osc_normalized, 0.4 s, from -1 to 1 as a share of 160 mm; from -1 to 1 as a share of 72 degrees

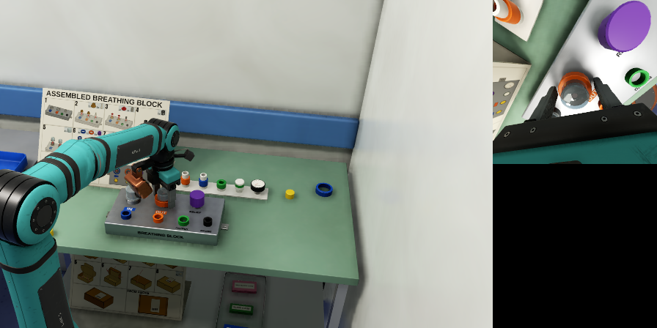R 510 -257 866, 1 0 -100, -84 -54 0, 67. Base. Camera -713 -251 1845, 80 -17 -57, -16 -98 5

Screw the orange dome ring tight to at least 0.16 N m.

[-0.003, -0.002, -0.001, -0.002, 0.004, 0.005, 0.15, 0.000, 0.000, 0.000]
